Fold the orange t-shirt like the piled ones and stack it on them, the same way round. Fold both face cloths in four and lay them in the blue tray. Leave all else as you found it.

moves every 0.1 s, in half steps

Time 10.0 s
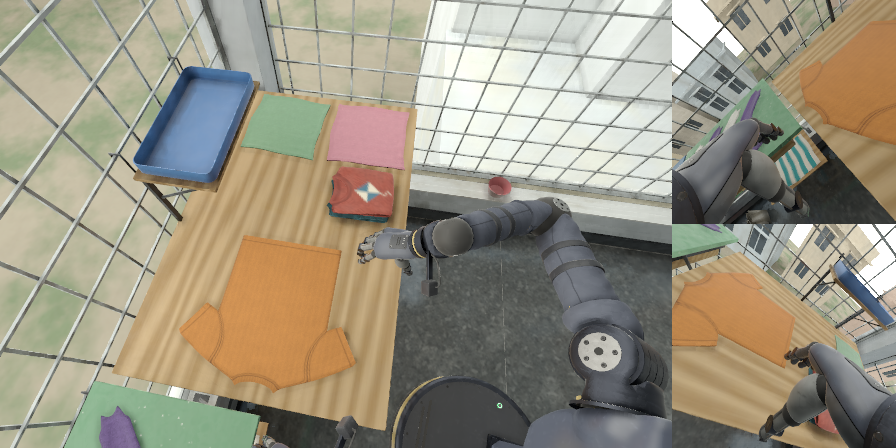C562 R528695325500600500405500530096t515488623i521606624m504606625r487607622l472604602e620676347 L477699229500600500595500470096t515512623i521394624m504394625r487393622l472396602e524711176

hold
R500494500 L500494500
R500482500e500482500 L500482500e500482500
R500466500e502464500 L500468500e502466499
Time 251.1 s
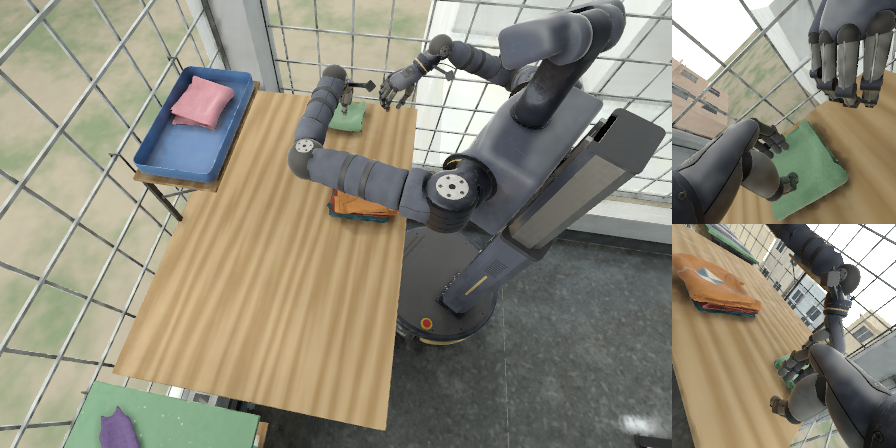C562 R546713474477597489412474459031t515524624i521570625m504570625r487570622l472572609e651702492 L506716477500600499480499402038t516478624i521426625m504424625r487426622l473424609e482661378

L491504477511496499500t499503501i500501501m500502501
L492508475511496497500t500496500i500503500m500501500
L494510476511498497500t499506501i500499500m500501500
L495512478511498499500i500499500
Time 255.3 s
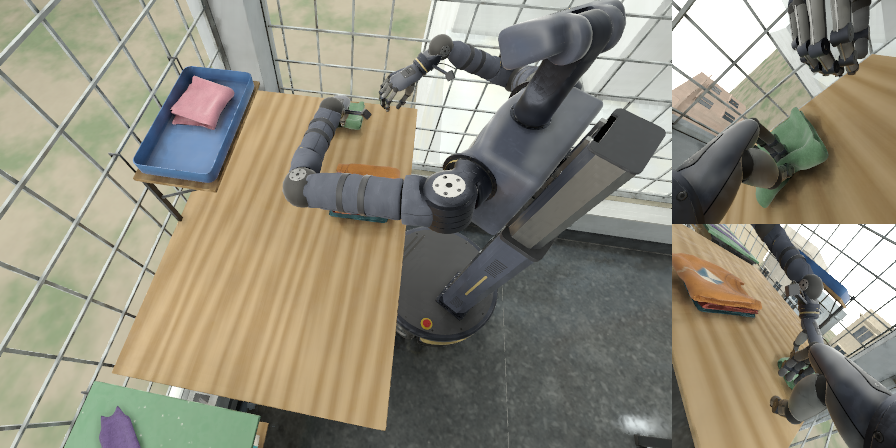C562 R546713474477597489412474459031t515524624i521570625m504570625r487570622l472572609e651702492 L504727472503599516483516403005t514464625i519445626m504445625r487451622l472451609e479671365

L500486500502498499500
L500482500
L500480500502498500500t506463482e497486497
L498478500504498499500e497486497
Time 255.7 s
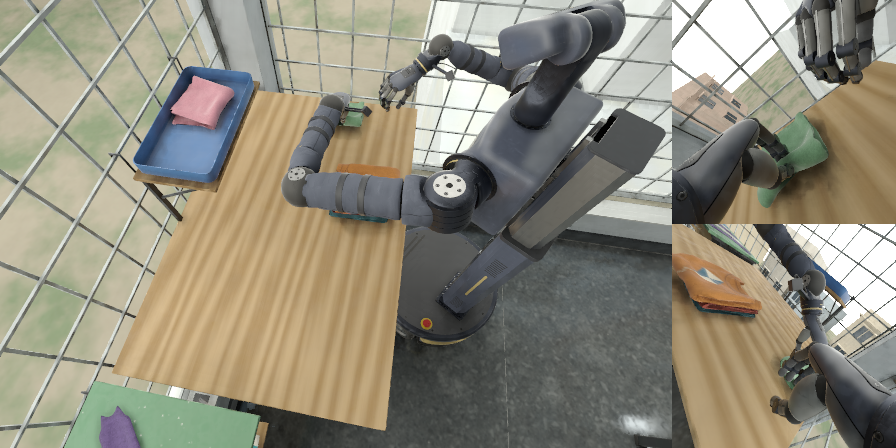C562 R546713474477597489412474459031t515524624i521570625m504570625r487570622l472572609e651702492 L504723473503598518484518403005t514464625i519444626m504445625r487452622l472451609e478669364

L498476500504498499500
L498474500502496499500
L498472500504494499500
L499470498504494499500
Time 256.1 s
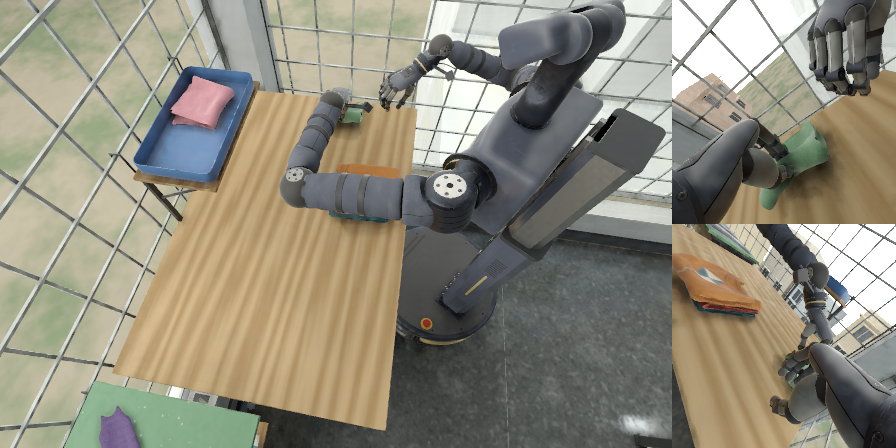C562 R546713474477597489412474459031t515524624i521570625m504570625r487570622l472572609e651702492 L504717473503598521487521403005t513464625i519444626m504445625r487452622l472451609e477667363

L499466496506492500500
L496462493506490500500
L495458488506486500500
L496456484508484500500
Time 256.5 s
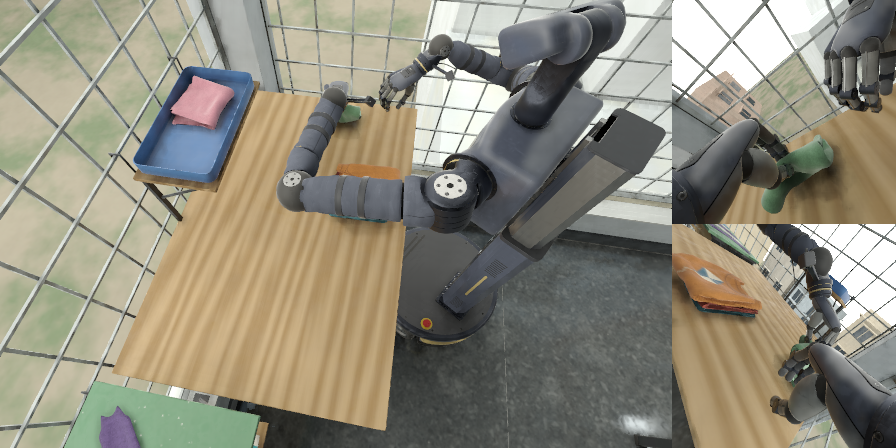C562 R546713474477597489412474459031t515524624i521570625m504570625r487570622l472572609e651702492 L503707470501596527497527404004t513464625i519444626m504444626r487452622l472451609e476666358

L494454482508482500500
L491450479508478500500
L489448477508476500500
L489448477508476500500e495486478
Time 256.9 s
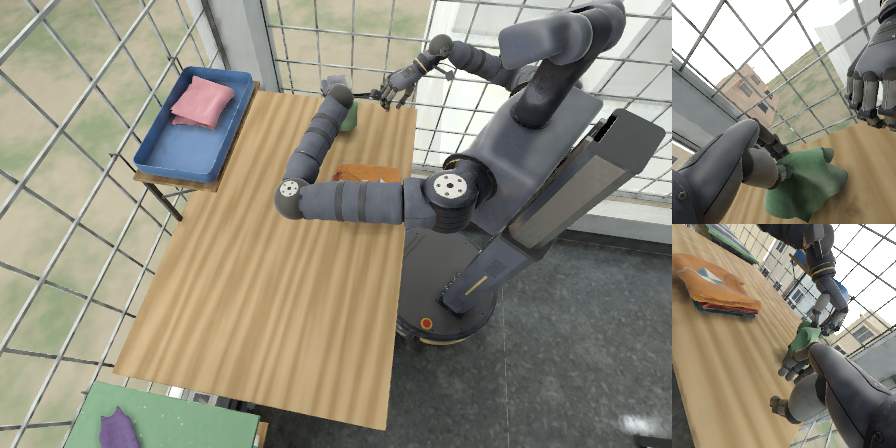C562 R546713474477597489412474459031t515524624i521570625m504570625r487570622l472572609e651702492 L501697466496595532512532406004t512464625i519444626m504444626r487451622l472451609e475665353

L490446475508476502500
L490442475508476502500
L488442474508476502500
L487442472506478501500
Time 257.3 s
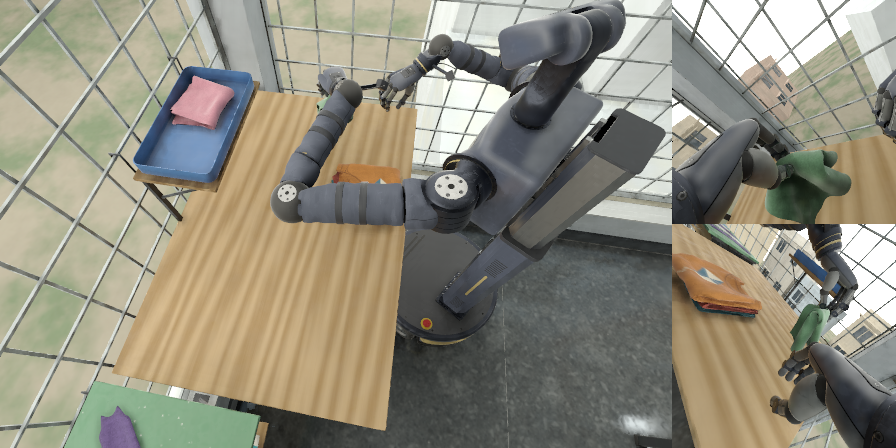C562 R546713474477597489412474459031t515524624i521570625m504570625r487570622l472572609e651702492 L498685461489592536528538412004t512464625i519445626m504444626r487451622l472451609e475662350

L483438469505478503500
L479436468505478503500
L478434465505476503500e498468485
L476434463505476503500e498464483
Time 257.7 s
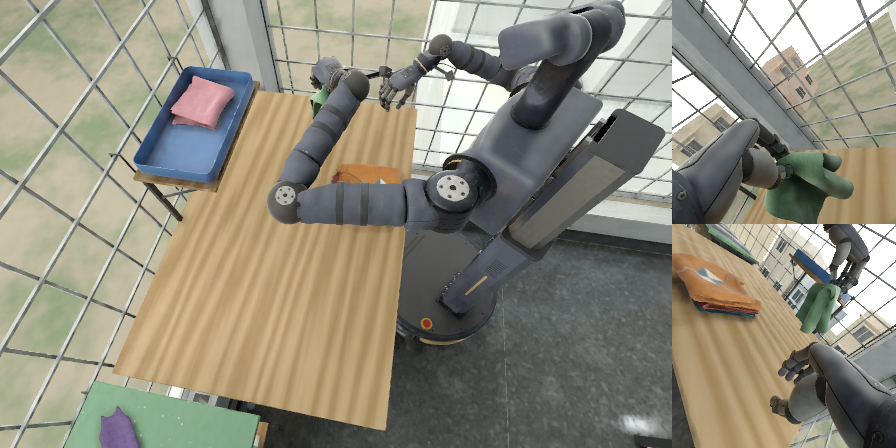C562 R546713474477597489412474459031t515524624i521570625m504570625r487570622l472572609e651702492 L493671454480590538541543420004t511463625i519445626m504443626r487451623l472451609e474656346

L473432460505476503500e501464482
L469430459505476503500e501464480
L467432459503476503500
L465432458503478503500
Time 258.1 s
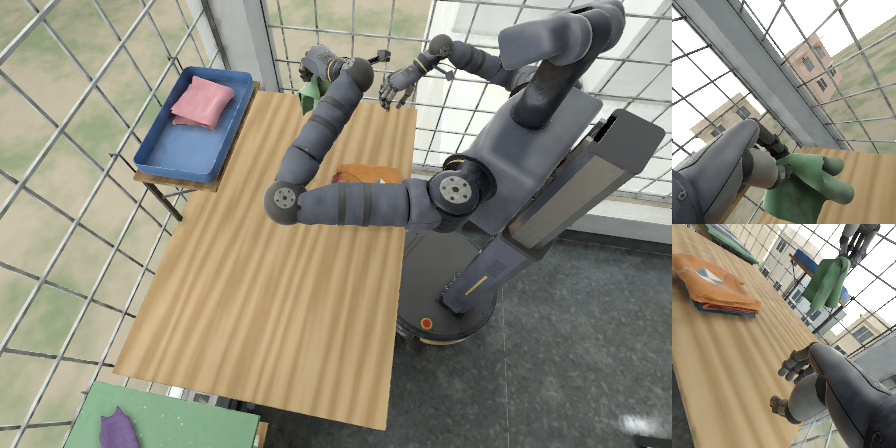C562 R546713474477597489412474459031t515524624i521570625m504570625r487570622l472572609e651702492 L486656445472589537554546430004t510463624i519445626m504443626r487451623l472451609e474648342

L466438456503478503500
L464438456505476505500t509464483
L463442458503478505500
L461444457503478503500
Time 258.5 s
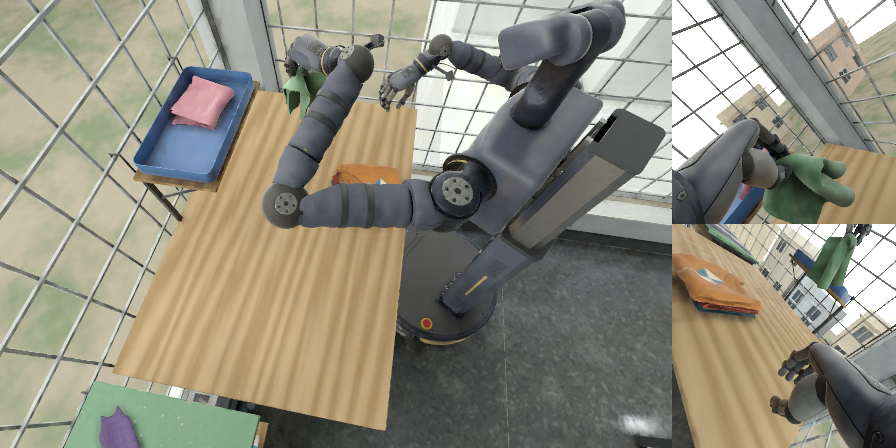C562 R546713474477597489412474459031t515524624i521570625m504570625r487570622l472572609e651702492 L478643435463587534563550441004t510463624i519445626m504443626r487450623l472451609e475643337

L458444456503478505500e506474477
L454442455503478505500e506474475
L452444453503478505500
L450446454503480505500
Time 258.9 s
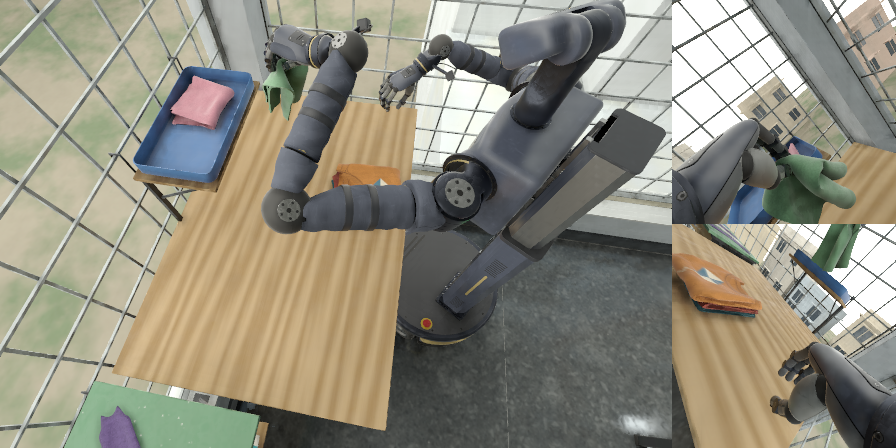C562 R546713474477597489412474459031t515524624i521570625m504570625r487570622l472572609e651702492 L467630425455584530570554453004t509463624i519446626m504443626r486450623l472451609e477638332

L447450456503480505500
L445454455503480505500
L445460457503482505500
L444466459503484505500
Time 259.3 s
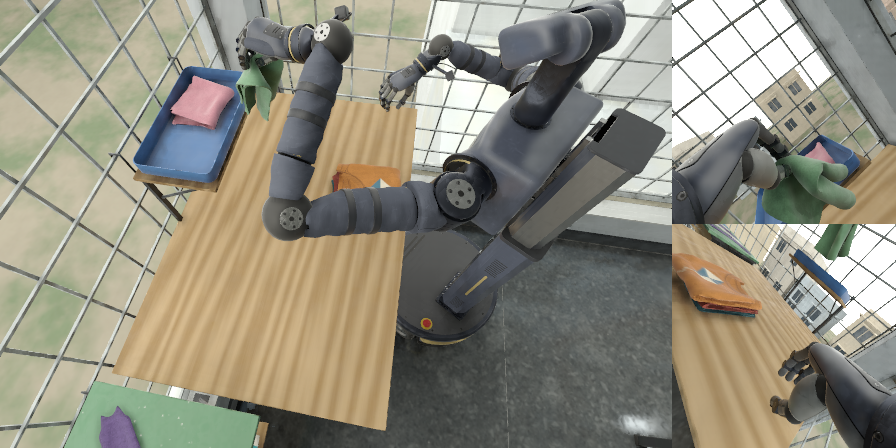C562 R546713474477597489412474459031t515524624i521570625m504570625r487570622l472572609e651702492 L453620414449582525574557465003t509463624i519446626m504443626r486450623l472451609e478637326

L444474461503484505500e506496477
L443482463501484504500
L441488464501486504500
L436494467501488504500
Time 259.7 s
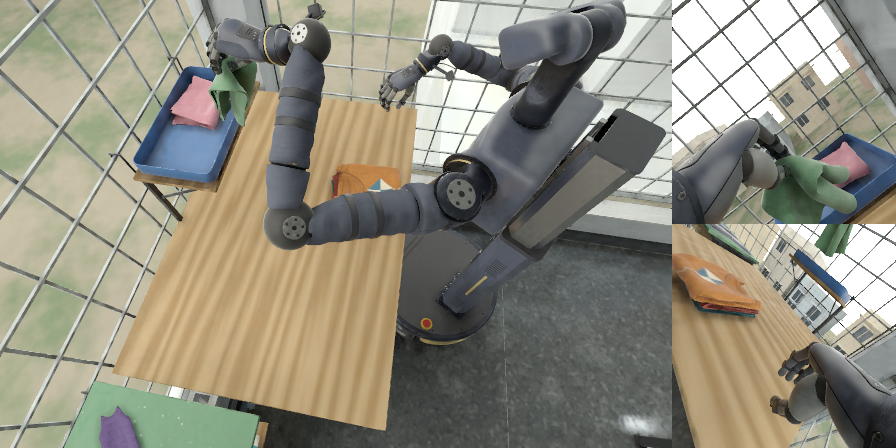C562 R546713474477597489412474459031t515524624i521570625m504570625r487570622l472572609e651702492 L442617407444581520576559472003t508463624i519446626m504443626r486449623l472451609e479637323

L432494466503488505500
L434494469501488504500
L435494471500488506500
L437496473500490506500
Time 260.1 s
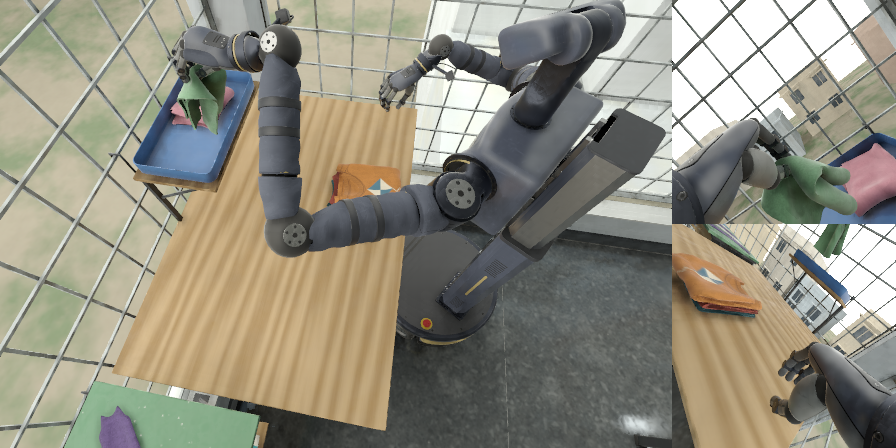C562 R546713474477597489412474459031t515524624i521570625m504570625r487570622l472572609e651702492 L427616400440579516576562479003t508463624i519446626m504442626r486449623l472451609e479639320

L438498478501492504500e502502490
L441498481501492502500
L448498485501494502500
L455498491501496504500
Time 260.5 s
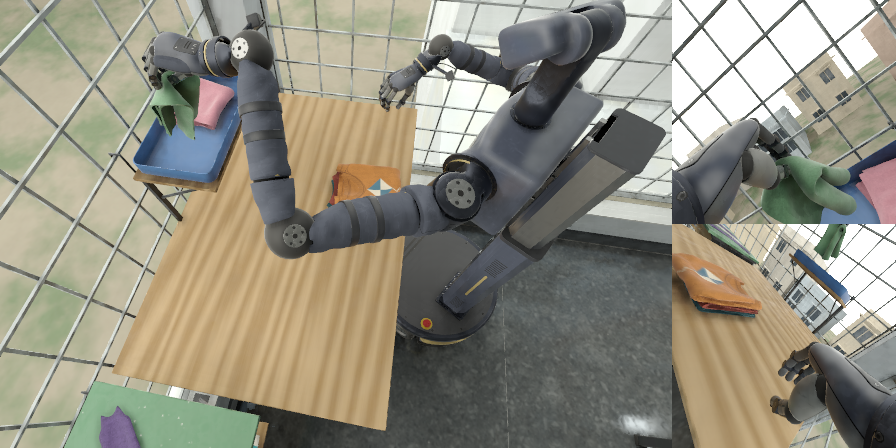C562 R546713474477597489412474459031t515524624i521570625m504570625r487570622l472572609e651702492 L415616396438578513576563483003t508463624i519446626m504442626r486449623l472451609e479639320

L458500493501496504500
L462504496
L466506497501498502500
L468506496501498504500
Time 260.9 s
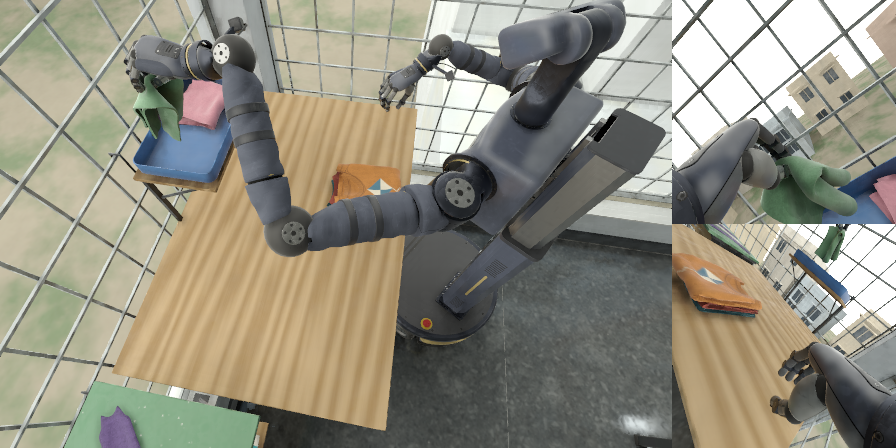C562 R546713474477597489412474459031t515524624i521570625m504570625r487570622l472572609e651702492 L406617395437576513575565485003t508463624i519446626m504442626r486449623l472451609e478640321

L468510496
L470512496501498502500
L473512499
L475512500500498502500
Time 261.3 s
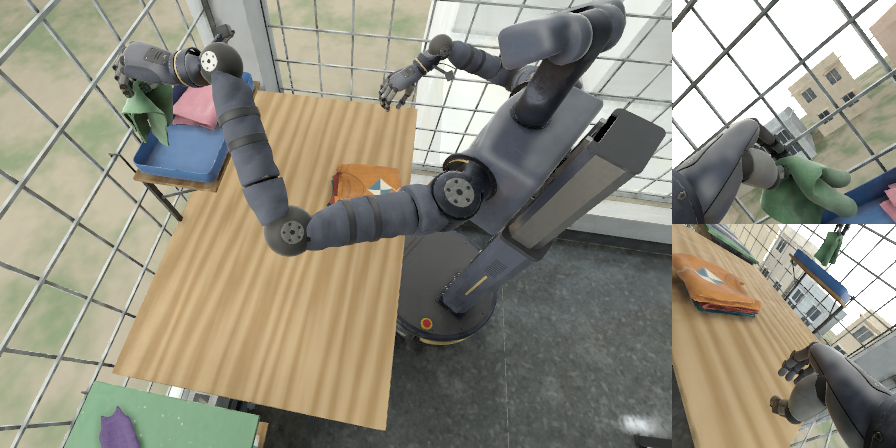C562 R546713474477597489412474459031t515524624i521570625m504570625r487570622l472572609e651702492 L399619395435575512574566486003t508463624i519446626m504442626r486449623l472451609e478642322

L477512500500498502500
L480512499
L482512499
L484512500501498502500
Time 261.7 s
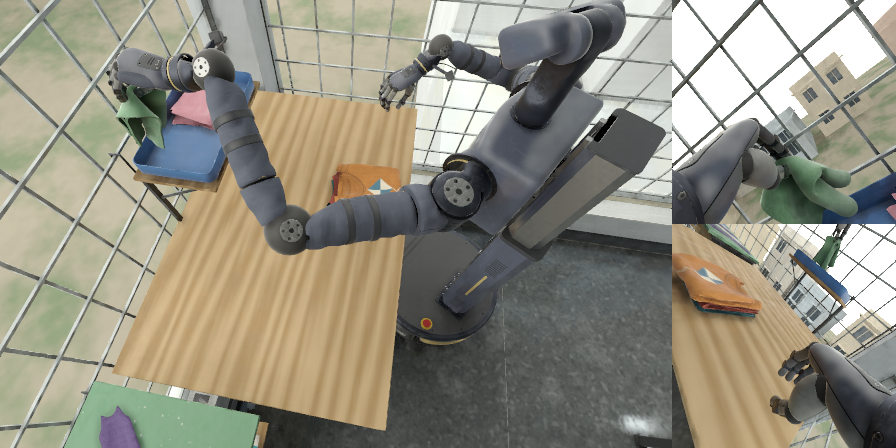C562 R546713474477597489412474459031t515524624i521570625m504570625r487570622l472572609e651702492 L395622394435575512574566486003t508463624i519446626m504442626r486449623l472451609e478643323

L487510503
L489510503
L489510503
L491508504
